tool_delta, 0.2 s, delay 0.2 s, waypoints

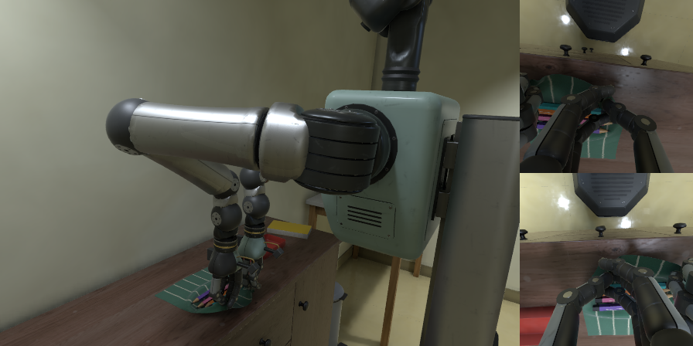R 4 513 899, 0 100 -2, -52 -2 -85, 0, tips 0 1 140, 23 -2 143, 0 12 148, -23 -1 142. L -67 512 800, 0 100 1, -53 1 -85, 0, tips 0 2 142, 23 3 143, 0 -13 148, -23 3 142. Base. Camera 1359, 1 21 98, 100 -5 0

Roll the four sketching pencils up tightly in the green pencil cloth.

R494499498502499500501t500508497i500498500m500484493r500500500 L496500499499500501500t500489494i500500499m500518493r500500500 B500501499
